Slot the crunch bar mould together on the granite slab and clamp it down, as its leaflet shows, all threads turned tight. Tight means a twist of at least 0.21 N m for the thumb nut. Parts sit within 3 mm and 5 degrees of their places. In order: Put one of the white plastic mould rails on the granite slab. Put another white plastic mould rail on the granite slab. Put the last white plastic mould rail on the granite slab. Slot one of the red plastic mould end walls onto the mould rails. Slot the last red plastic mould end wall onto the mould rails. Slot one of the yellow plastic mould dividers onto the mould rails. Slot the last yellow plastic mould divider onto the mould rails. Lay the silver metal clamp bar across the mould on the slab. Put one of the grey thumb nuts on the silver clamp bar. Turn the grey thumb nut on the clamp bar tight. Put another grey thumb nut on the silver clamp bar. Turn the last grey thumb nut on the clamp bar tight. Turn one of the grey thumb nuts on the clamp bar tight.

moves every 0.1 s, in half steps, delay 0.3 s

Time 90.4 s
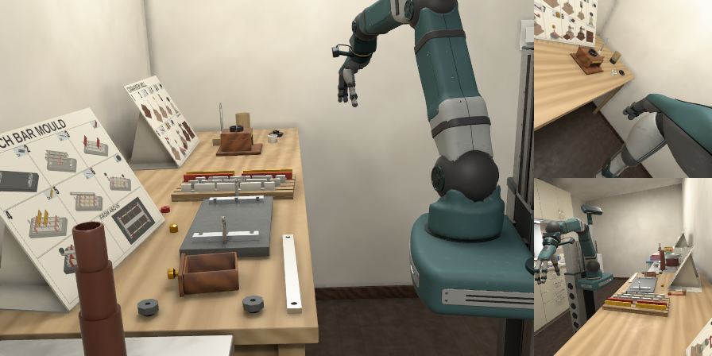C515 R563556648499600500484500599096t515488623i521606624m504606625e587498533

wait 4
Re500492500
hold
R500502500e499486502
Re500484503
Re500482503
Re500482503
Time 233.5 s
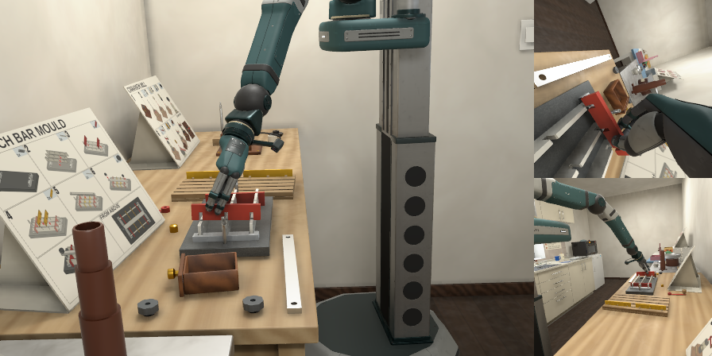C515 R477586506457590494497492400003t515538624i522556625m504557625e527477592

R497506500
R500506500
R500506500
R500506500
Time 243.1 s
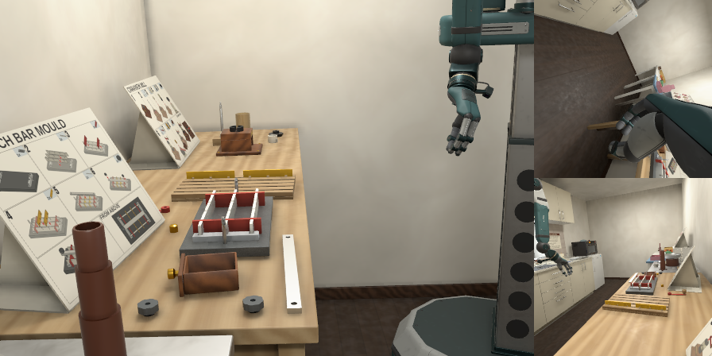C515 R610575560464593500501500400023t515528624i521565625m504565625e625436587

R499500502 B522500496
B531500495
B538500493
B545500493
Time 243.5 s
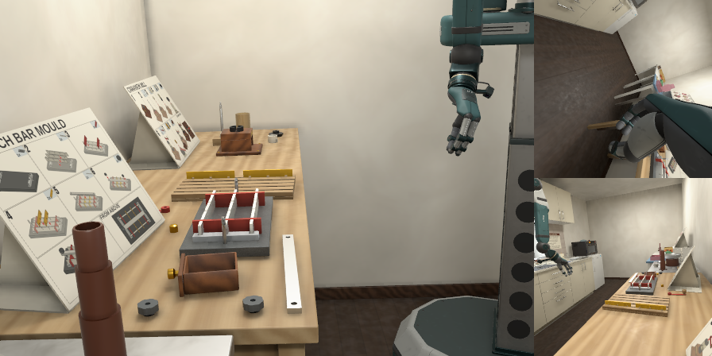C515 R610575560464593500500500400023t515528624i521565625m504565625e624436587

B551500493
B557500493
B561499492
B565499492
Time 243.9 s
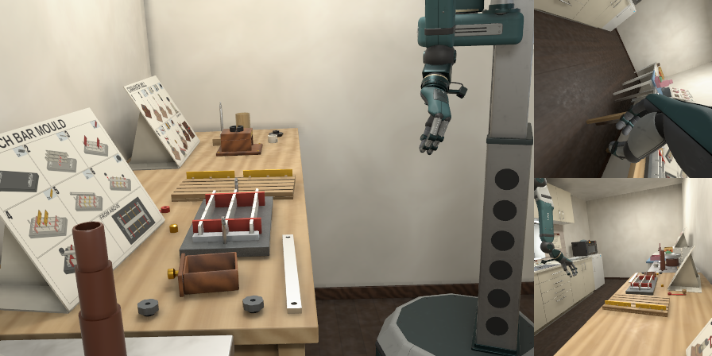C515 R594575567464593501499500400023t515528624i521565625m504565625e608436595

B567500494
B569500495
B569499493
B568499493
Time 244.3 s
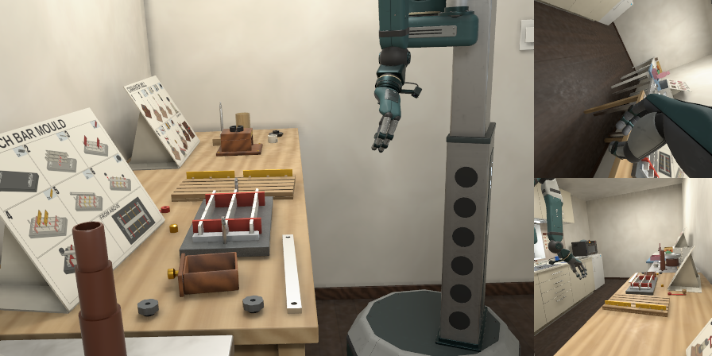C515 R567575580465594502496500400023t515528624i521565625m504565625e582436607

B566500495
B563500495
B559499493
B553499494
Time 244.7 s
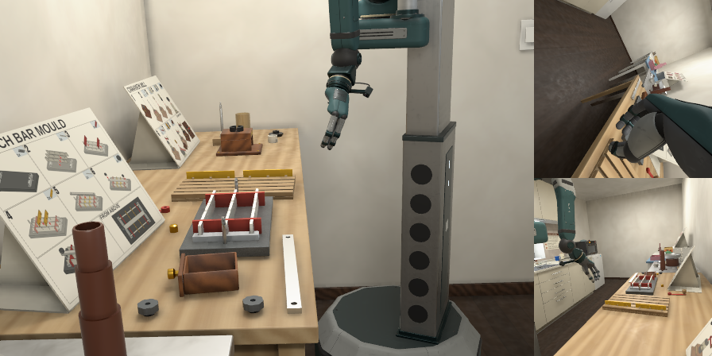C515 R538575594465594502494500400023t515528624i521565625m504565625e554436621

B547500497
B541500498
B533500496
B525500497
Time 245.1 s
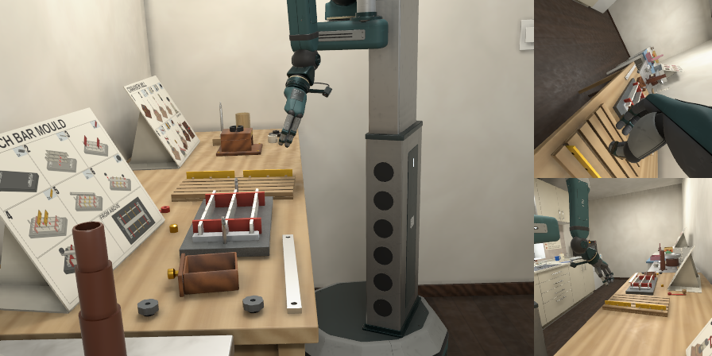C515 R513575608465594503492500400023t515528624i521565625m504565625e529436634

B517500498
hold
hold
hold
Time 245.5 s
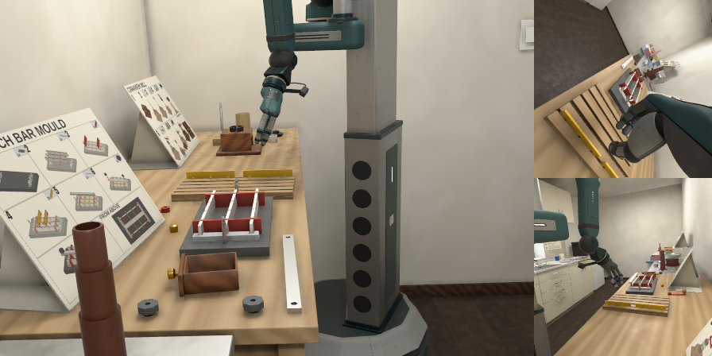C515 R498575615465594503492500400023t515528624i521565625m504565625e515436641

hold
hold
hold
hold
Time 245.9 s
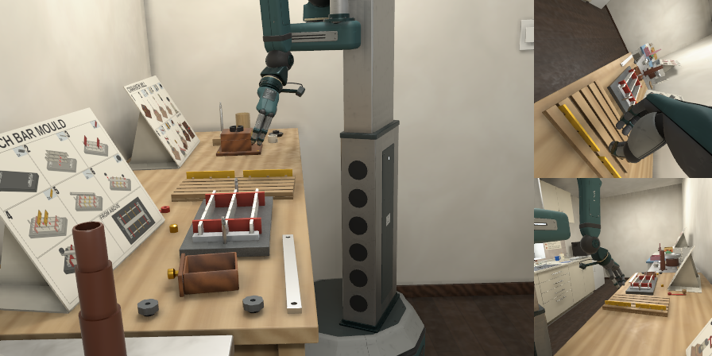C515 R497575616465594503491500400023t515528624i521565625m504565625e514436642

R501514498i500502500
R501532498t501505499i500499500m500499500
R500550497t500502500i500498500m500498500
R501560498t501505499
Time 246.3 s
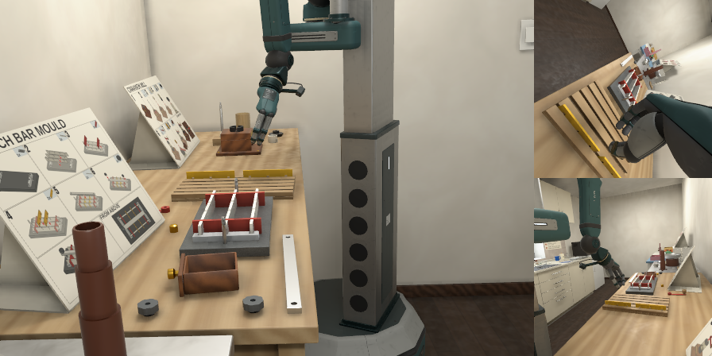C515 R497575616465594503491500400023t515528624i521565625m504565625e514436642

R501550498t501512497i499493498m500496499
R502532501t500501500i500501500m500499500
R502516501t500505499i500497499m500498499
Rt499495501i500503501m500501500
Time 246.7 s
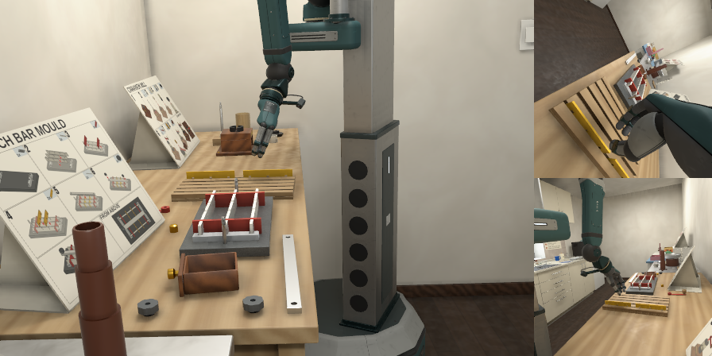C515 R497585616465594503492500400018t515531624i521564625m504564625e512446638

Rt500503500i500498500m500499500
Rt500494502i500501501m500502501
Ri500501501
hold
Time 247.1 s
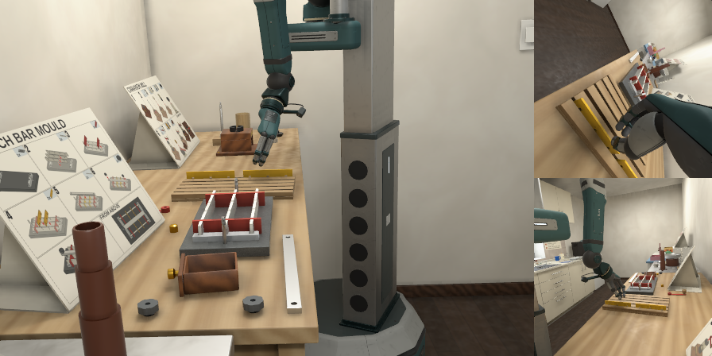C515 R497589616465594503492500400011t516536623i521562624m504562624e511451637

hold
R500506500
R500514500498502499500
R500524500
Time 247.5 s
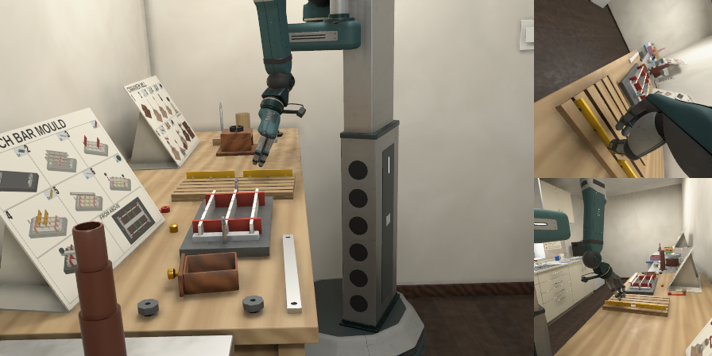C515 R497589616465594503492500400018t515531624i521563625m504563625e511451637

R502532501
R502530501
R501522498
R500512500
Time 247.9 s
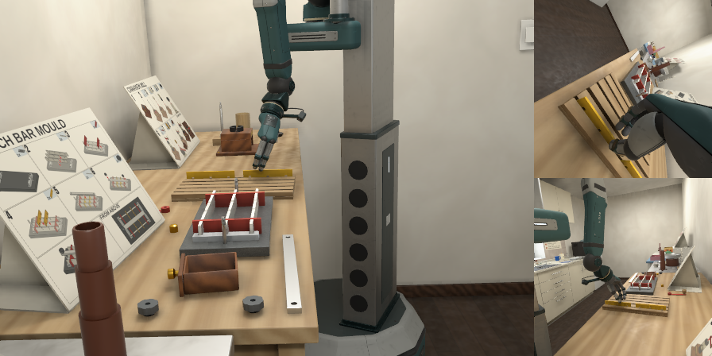C515 R497592615465594503491500400018t515531625i521564625m504564625e511454636

hold
R502500501
hold
Rt500506500i500495500m500495500
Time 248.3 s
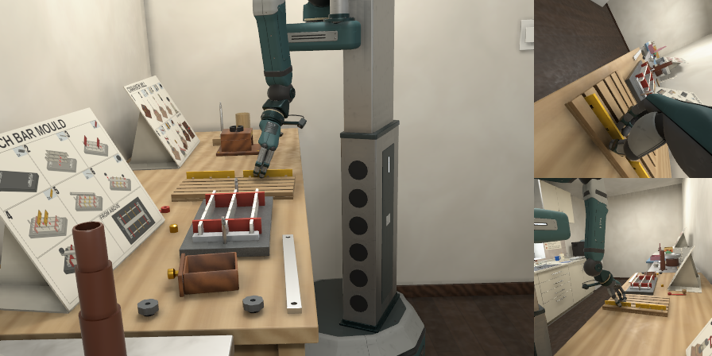C515 R497597615465594503491500400018t515531625i521563625m504564625e510459635

hold
Rt500506500i500495500m500495500
Rt500505500i500494500m500495500
Rt500505500i500495500m500495500
Rt500505500i500494500m500495500
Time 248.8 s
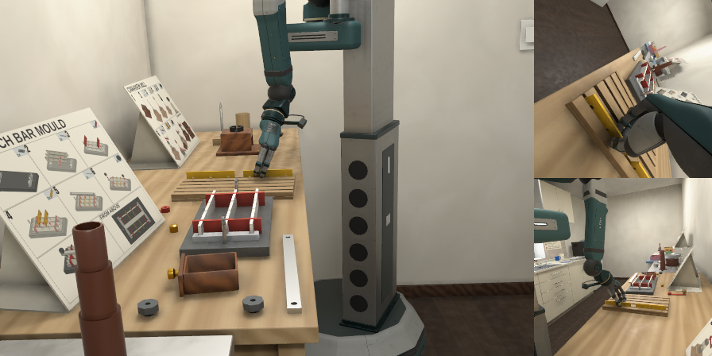C515 R498597615466594503491500400011t515534625i521561626m504560625e510459635

Rt500501500i500495500m500499500
Rt500508497i500495498m500498499
Rt501516493i500491495m500496497
Rt502522490i499488493m500494496
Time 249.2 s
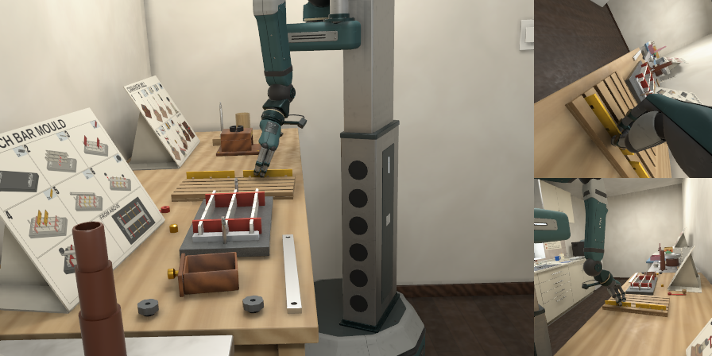C515 R498597615466594503491499400001t515539625i521555626m504555626e510459635

Rt502520491m501493496
Rt501513495i499491497m501495498
R498494499
R498484499
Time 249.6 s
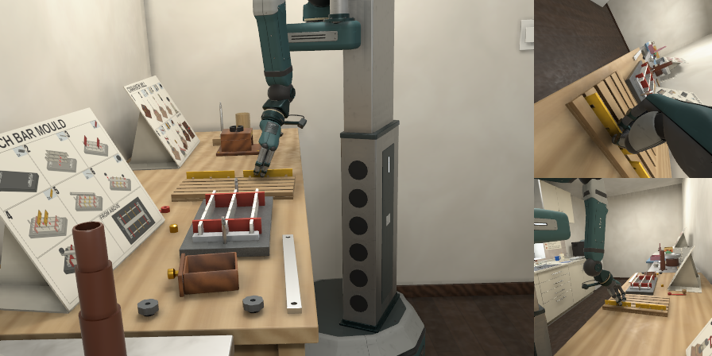C515 R498597616466594503491500400000t515541624i521554625m504555625e510459635

R500464500
R502444501
R497422500
R488408495
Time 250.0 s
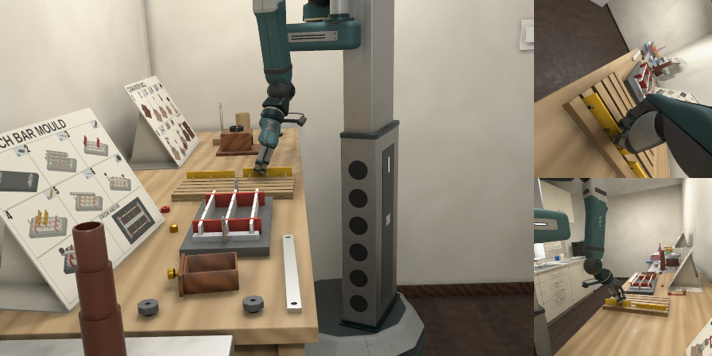C515 R497595615465594503491500400000t515541624i521554625m505555625e510457636

R465420480500504500500t502515494i499489495m500494497
R438442464499508502500t502517493i499488495m500493497
R413460450499510502500t502515494i499489495m500494497
R398472443499510502500t502513496i500491497m500495498
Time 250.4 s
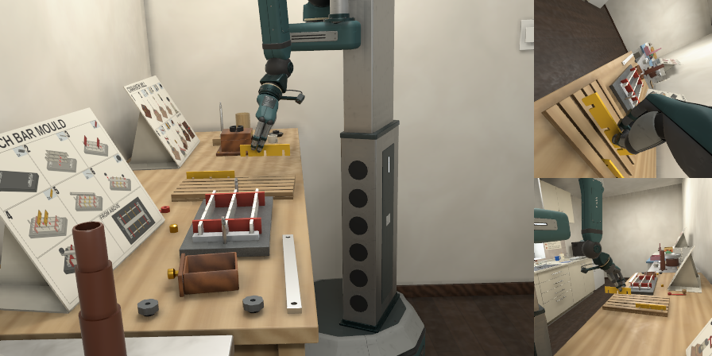C515 R496577614465594503490499400000t515541624i521554625m505555625e513441640

R394476439500510503500t502514495i500490496
R392476438500510503500t502516493i500489495m500494497
R394476439497508503500t502519493i499487495m500493497
R393478440497508503500t502519492
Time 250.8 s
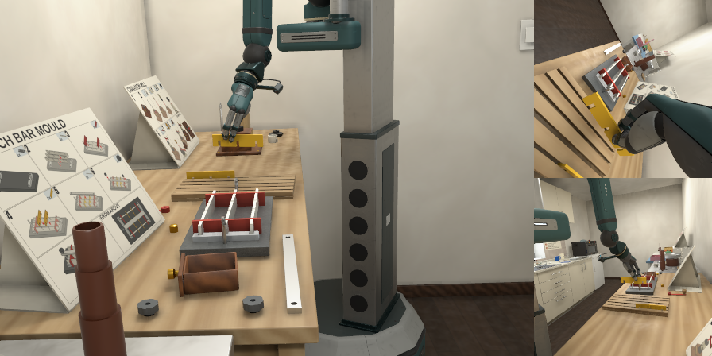C515 R476569603464593505483499402000t516541624i521554625m504555625e509433646

R394478442499506504500i499487494
R395476440499506504500i499486494
R398478440497506503500
R404480443497504503500
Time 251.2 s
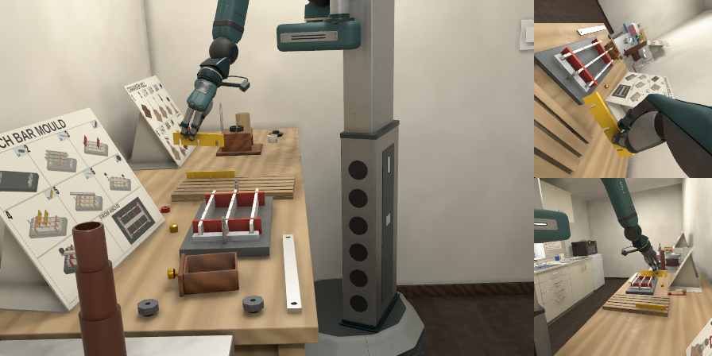C515 R452564589463593507476498403000t516541624i521554626m504555625e504437648

R426484457499502504500
R451488473497502503500
R478492486
R495498496t501513495i498491496m501495497
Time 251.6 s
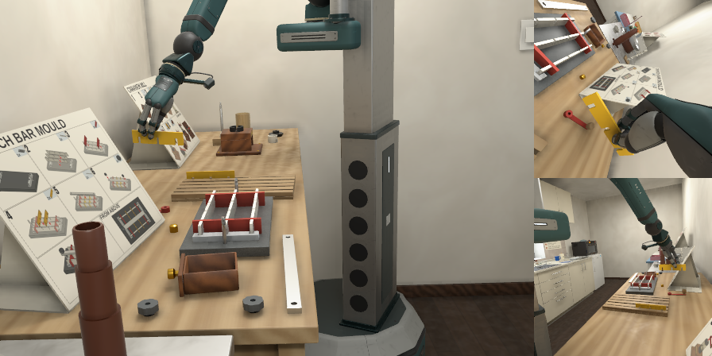C515 R430560577462592508473497404000t516541624i522554625m504555625e498447648

hold
hold
R500500500
hold
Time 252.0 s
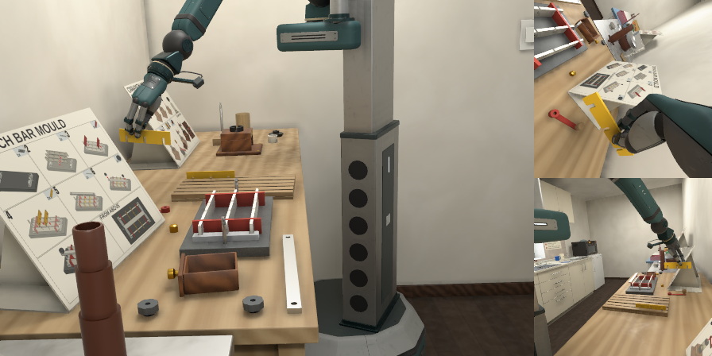C515 R426558574461592508472496404000t516541624i521554625m504554625e496452648

hold
hold
B499500509
B497500525
R504498498 B496500542
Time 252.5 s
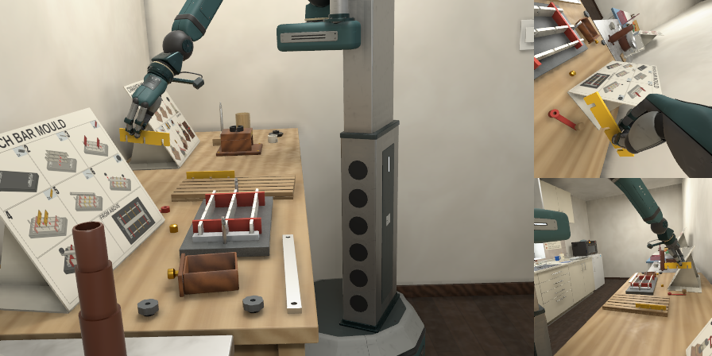C515 R426559574461592507472496404000t516541624i520555625m504554625e496452648

R505498497 B495500555
B494500563
R500500500 B493500564
B493500560
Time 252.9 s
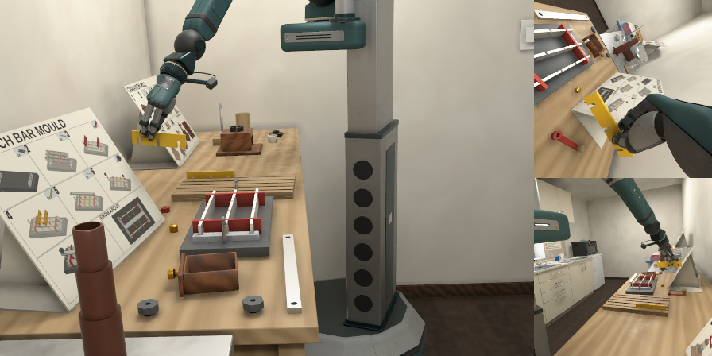C515 R439559561461592504481496402000t516541624i520555625m504554625e501452643

B495500550
B496500536
R496500505 B498500518
hold
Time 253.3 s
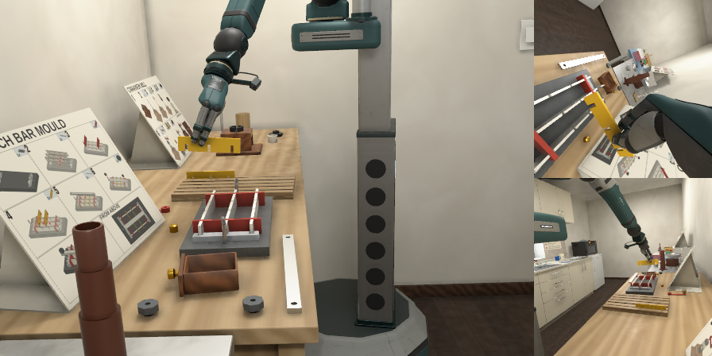C515 R467559541460592497498496400000t516541624i520555625m504554625e516452630

R497498500
hold
R502500501
hold
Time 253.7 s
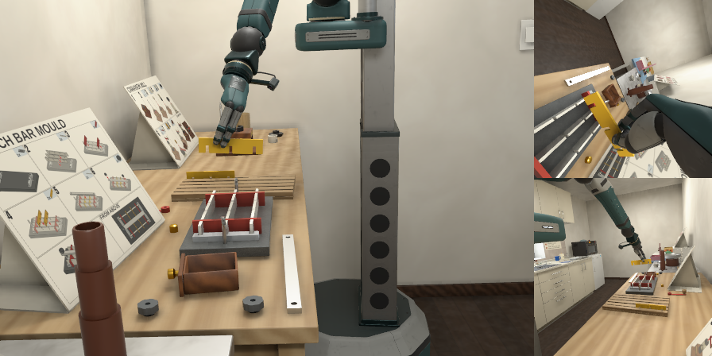C515 R479559534461592494505496400000t516541624i520555625m504554625e522452627

hold
R499502502
R500514503
R500532503
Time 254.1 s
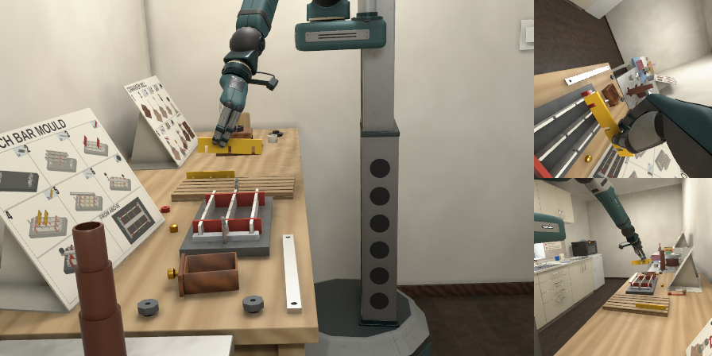C515 R479559535461592495504496400000t516541624i520555625m504554625e521452627

R499556504
R498572506500502500500
R498574506
R499564504
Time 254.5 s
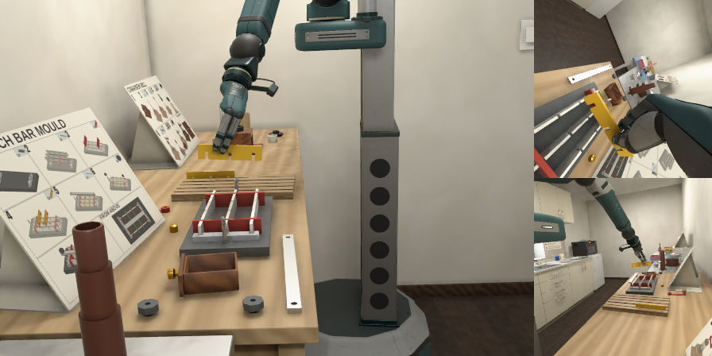C515 R478564535461592495504496400000t516541624i520555625m504554625e521454626

R500548503
R500536503m500496498
R500524503
R502514501
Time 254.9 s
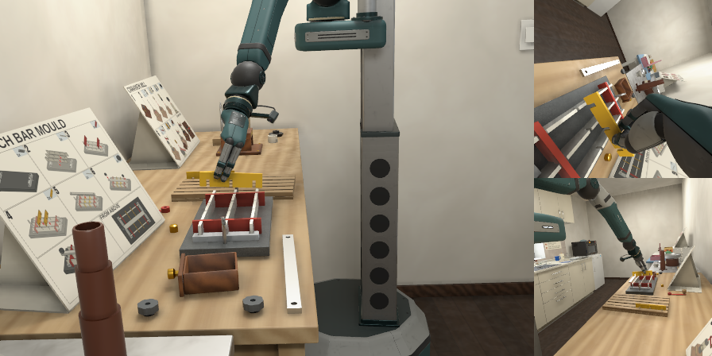C515 R478578536461592495504496400000t516541624i520555625m504554625e520467625

hold
R501500498
R500500500
hold
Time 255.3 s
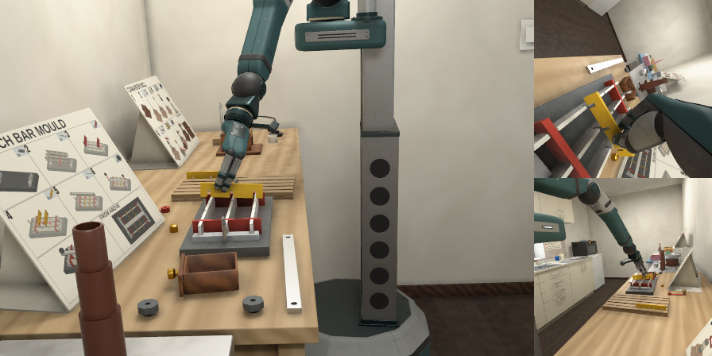C515 R478584537461592495504496400000t516541624i520555625m504554625e520472624

hold
R500498500
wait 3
R500502500498502499500
R500504500
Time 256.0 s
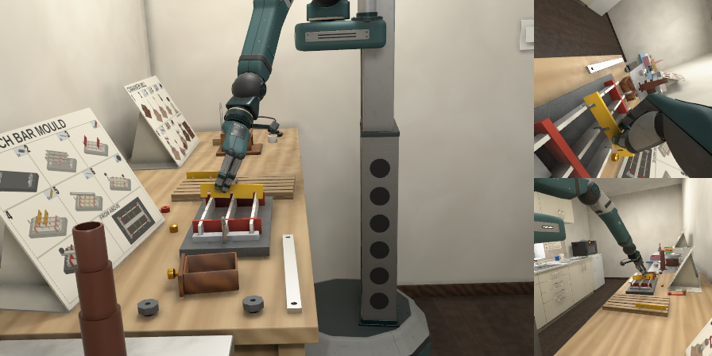C515 R478584536461592495504496400000t516541624i520555625m504554625e520473624

R500504500
R499504502
R499504502
hold
R501502498501500498500
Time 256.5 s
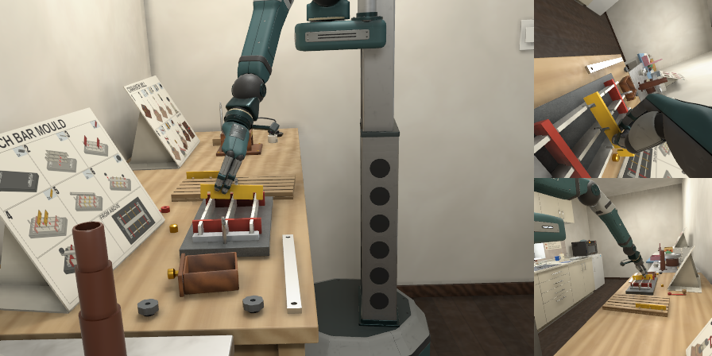C515 R478585536461592495503495400000t516541624i520555625m504554625e520473624

R501504498
R503504500
R504502501
R500502503
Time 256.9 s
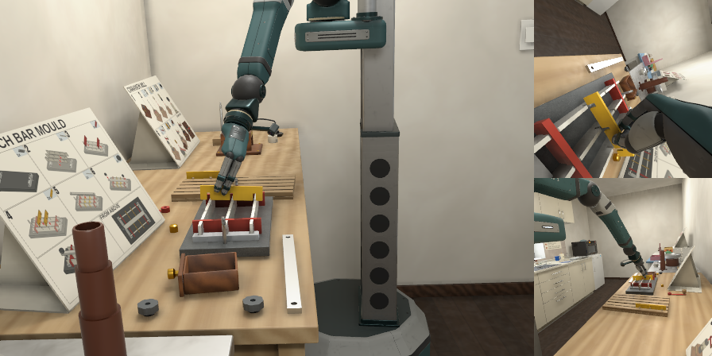C515 R478585536461592495503496400000t516541624i520555625m504555625e520474624

R497502503
R499506502
R500508500
R501510498
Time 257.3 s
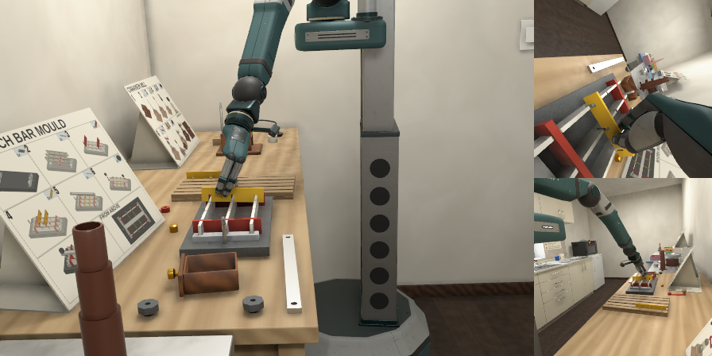C515 R478586536462592495503496400000t516541624i520555625m504555625e520475624

R500510500
R502506501
R502502501
R502502501
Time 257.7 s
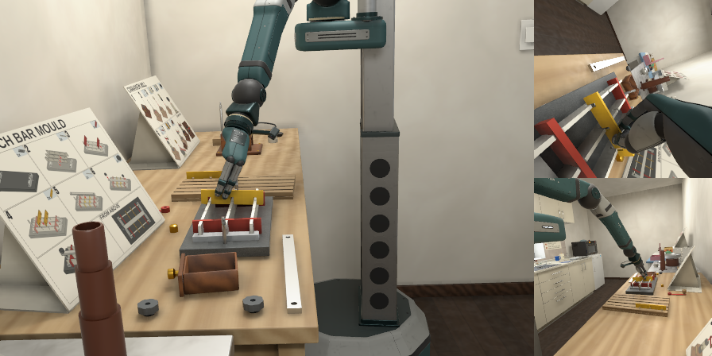C515 R478588536462592495503496400000t516541624i520555625m504555625e520477624

R499502502
R497502500
hold
R500502497
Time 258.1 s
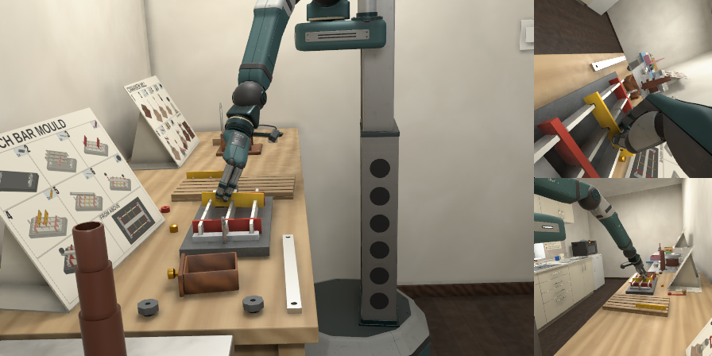C515 R478589536462592495503496400000t516541624i520555625m504555625e520478624

R501502496t500513495i500490496
R503502500
R503502503
R502502504
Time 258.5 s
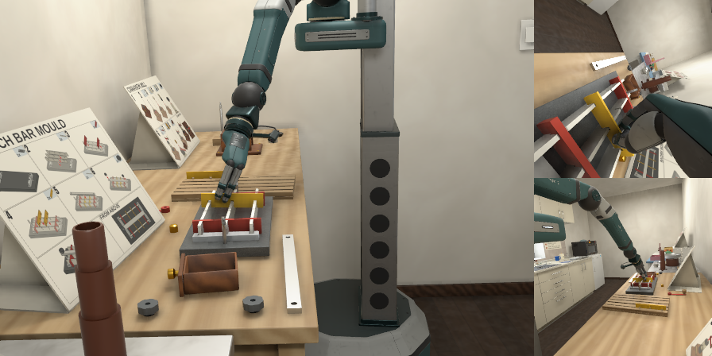C515 R478590536462592495503496400000t516541624i520555625m504555625e520479624

R499502504
R496502502
R496502499
R500502497
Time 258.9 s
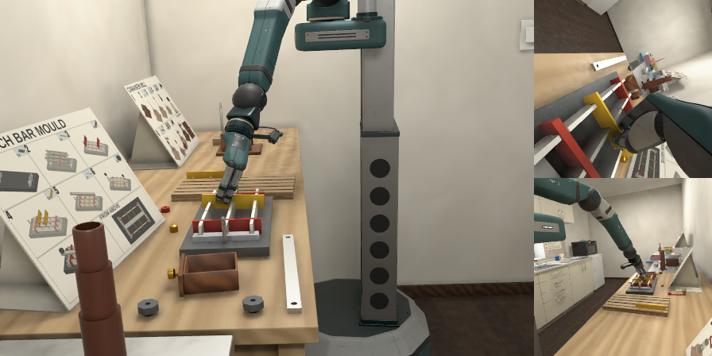C515 R478590536462592495503496400000t515541624i521555625m504555625e520479624

hold
R501504498
R502506501
R502508501
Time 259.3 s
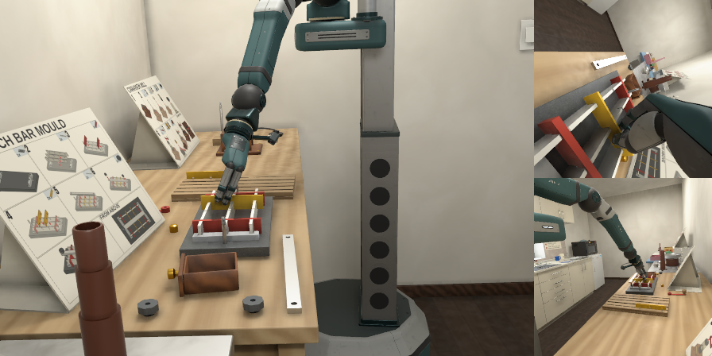C515 R478591536462592495502496400000t515541624i521554625m504555625e520480625

R500508500
R500508500
R502508501
R502510501
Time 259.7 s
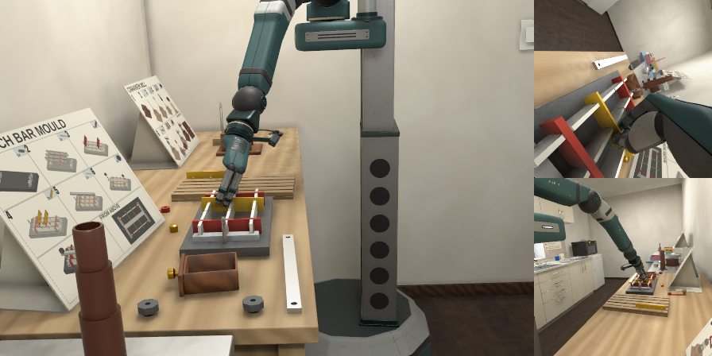C515 R478592536462592495503496400000t515541624i521554625m504555625e520481625

R502510501t501515494i499489496m500495498
R502508501t501518493i499488495m501494498
Rt501519492i499486494
Rm501494497
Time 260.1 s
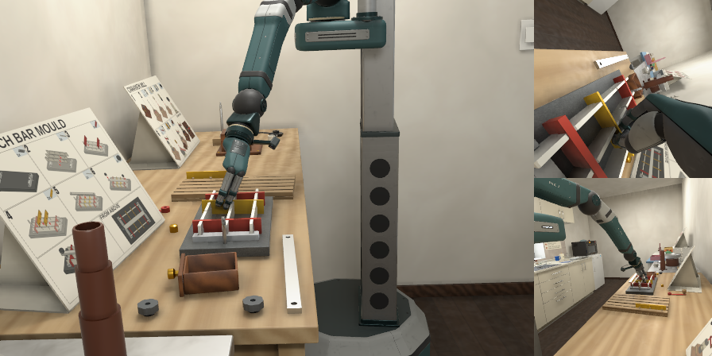C515 R478593536462592495502496400000t515540624i521554625m504555625e520483625

Rt502519492
hold
hold
R500500500500500500500
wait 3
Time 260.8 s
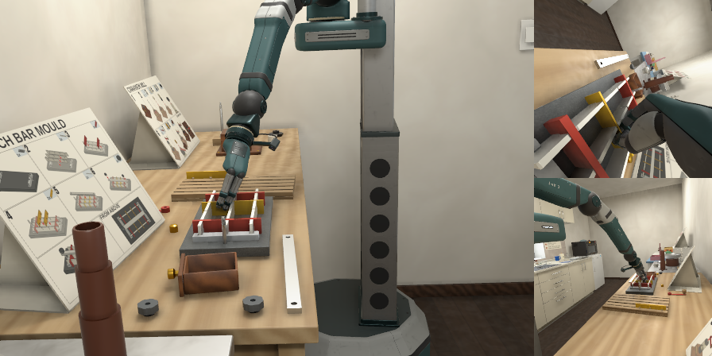C515 R478594536462592495502496400000t515541624i519554625m505554625e520484625

R500500500
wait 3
R502502501t501514495i500490496m500496498
R502504501t500504499i500497499m500499500
Rt500499500i500501500m500501500
Rt500497500i500504500m500503500
Rt500495500i500506500m500506500
Rt500491500i501510500m500508500
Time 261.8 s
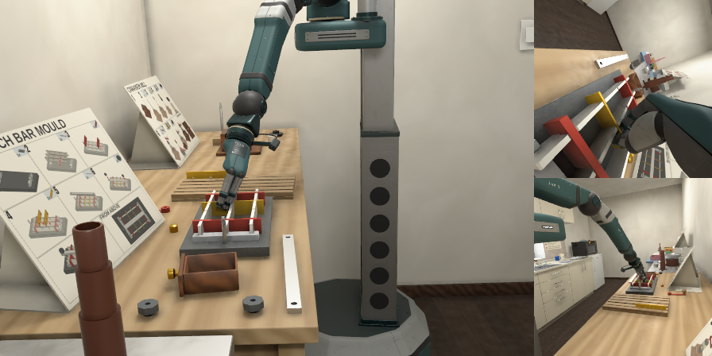C515 R478594536462592495502495400000t515540624i519554625m505555625e520484625

R500498500i501510500
R500494500t501496500i502510501
R500480500i502508501
R502464501i502505501
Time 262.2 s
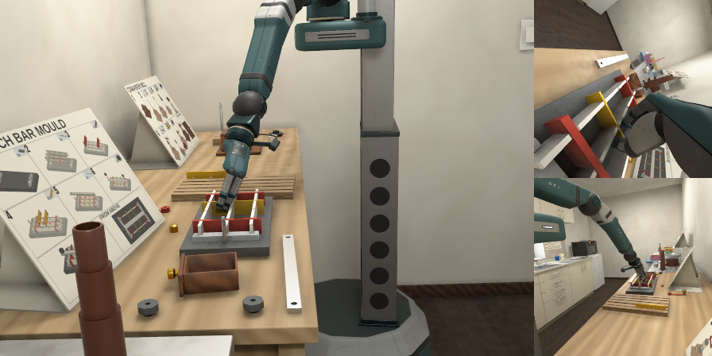C515 R478594536462592495502495400013t515533624i519559624m505561625e520484625

R502440501i501500500
R502422501i500496500
R511420512502498501500i499495500
R523430528502496501500
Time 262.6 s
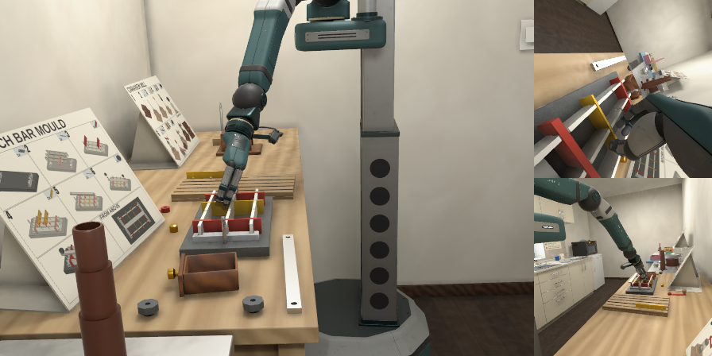C515 R478588536462592495502496400020t515530624i522568625m505564625e520479624

R545458555502492504500
R563486579503490505500
R573502593503488505500
R579508598503488505500
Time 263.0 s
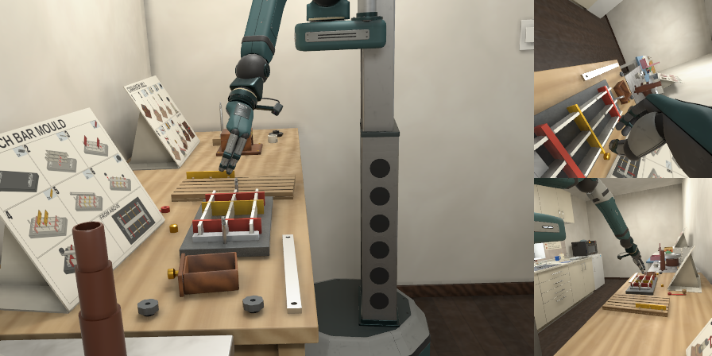C515 R482572540461592494505495400018t515531624i521564625m505564625e521460625

R579510598503486505500
R579510598503486505500
R577510597503484505500
R574510592503484505500
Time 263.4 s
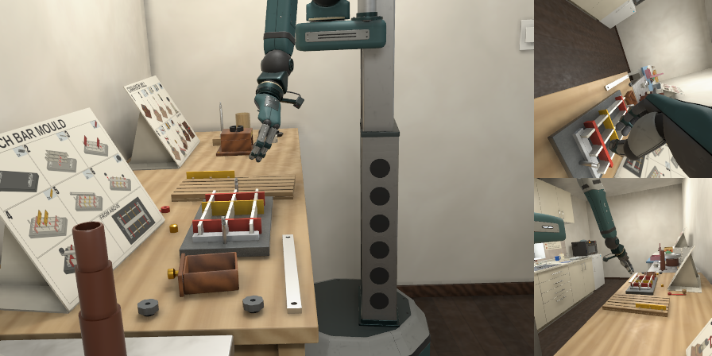C515 R499572560457590491514497401018t515531624i521563625m505564625e526445627

R557508571502488504500
R537506546502492501500
R518504521502496501500
R505502507
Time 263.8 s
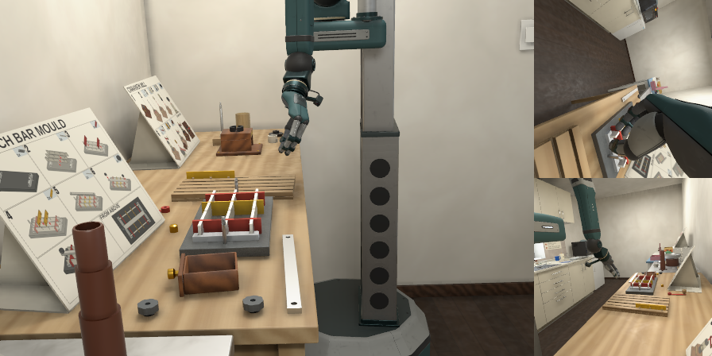C515 R515574580454588487526499403018t515531624i521563625m505564625e532439628

hold
hold
B502500496
B507500484
B514500467
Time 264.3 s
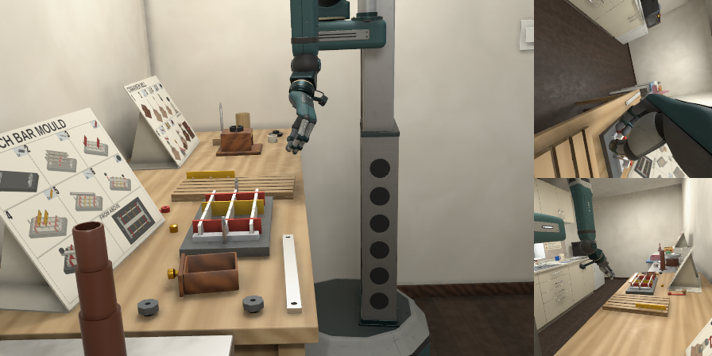C515 R518575585454588486528500404018t515531624i521563625m505564625e533439627

R496500502 B521499452
R496500502 B526499441
R497500503 B529498435
B529498434
